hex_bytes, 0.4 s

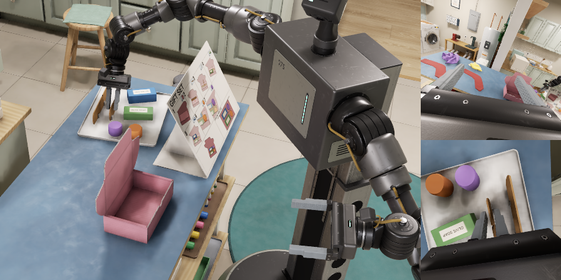R -263 1319 1808, -6 91 -42, -99 0 14, 16. L 244 922 881, -99 7 13, 13 -10 99, 110. Base. Camera 1365, 4 62 78, 100 -7 0

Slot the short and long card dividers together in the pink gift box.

7FF8007FB800800800FEF800800800800800800000800800800
